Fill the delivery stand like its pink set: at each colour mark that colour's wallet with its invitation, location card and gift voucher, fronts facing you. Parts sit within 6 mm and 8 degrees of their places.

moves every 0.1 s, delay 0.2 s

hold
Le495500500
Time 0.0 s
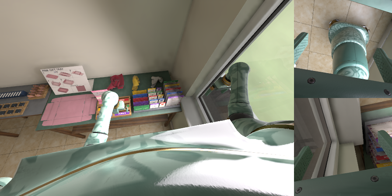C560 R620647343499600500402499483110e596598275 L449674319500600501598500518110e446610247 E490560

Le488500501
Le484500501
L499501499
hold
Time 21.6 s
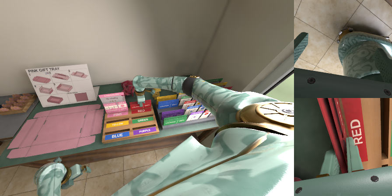C548 R489646362499600499519500402013e553573332 L406677258500600500585500553110e443617196 E468548

R500500500500500500514
hold
hold
hold
R500498500
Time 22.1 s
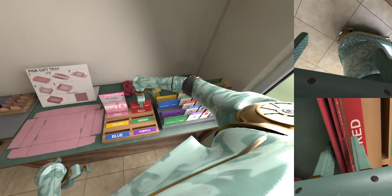C548 R489646362499600499519500402027e553573332 L406677258500600500585500553110e443617196 E468548

R500488500
R500477500
R501472500
R503472500
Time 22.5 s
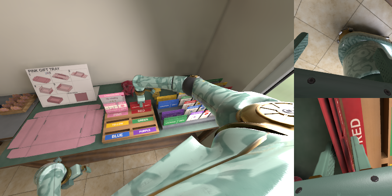C548 R489644362499600500519500402027e554572333 L406677258500600500585500553110e443617196 E468548

R513478503
R527485507
R540491510
R549494513
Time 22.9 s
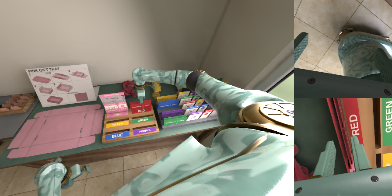C548 R490634363499600500519500402027e558567335 L406677258500600500585500553110e443617196 E468548

R553496514
R553498513500500499500
R553499514501500499500
R552500514
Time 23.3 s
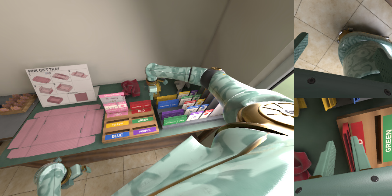C548 R510630368499600500519500402027e573564333 L405677258500600500585500553110e443617196 E468548

R546502512
R539504510
R526506507
R514507504
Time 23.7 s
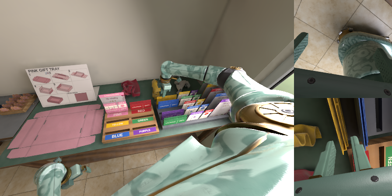C548 R531630374500600501519501402027e587561329 L405677258500600500585500553110e443617196 E468548

R505505501
hold
hold
hold
